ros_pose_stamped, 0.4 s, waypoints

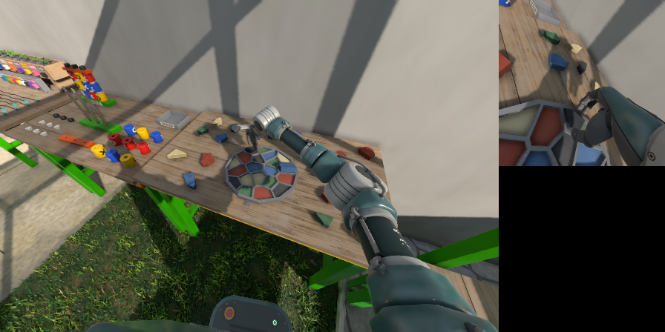R 706 84 50, 0 -1 -100, 91 41 0, 37, tips 15 21 124, 24 74 125, 7 72 125, -10 40 63, -22 39 57. Base. Camera 133 11 551, 66 10 -74, 15 -99 0
pose: {position: {x: 0.7061, y: 0.0842, z: 0.0503}, orientation: {x: 0.541, y: 0.841, z: -0.002, w: 0.002}}
gripper: {position: 0.0370}
thumb: {thumb_x: 0.0147, thumb_y: 0.0208, thumb_z: 0.1245}
index: {index_x: 0.0236, index_y: 0.0738, index_z: 0.1254}
middle: {middle_x: 0.0066, middle_y: 0.0719, middle_z: 0.1254}
ring: {ring_x: -0.0097, ring_y: 0.0404, ring_z: 0.0631}
little: {little_x: -0.0217, little_y: 0.0390, little_z: 0.0569}
base: {forward: 0.0000, left: 0.0000, turn_left: 0.000}

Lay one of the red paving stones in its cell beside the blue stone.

pose: {position: {x: 0.7160, y: -0.0698, z: 0.0668}, orientation: {x: 0.718, y: 0.696, z: -0.003, w: 0.000}}
gripper: {position: 0.0767}
thumb: {thumb_x: 0.0147, thumb_y: 0.0012, thumb_z: 0.1245}
index: {index_x: 0.0237, index_y: 0.0923, index_z: 0.1257}
middle: {middle_x: 0.0066, middle_y: 0.0930, middle_z: 0.1254}
ring: {ring_x: -0.0097, ring_y: 0.0404, ring_z: 0.0655}
little: {little_x: -0.0210, little_y: 0.0389, little_z: 0.0595}
base: {forward: -0.0001, left: -0.0001, turn_left: 0.000}
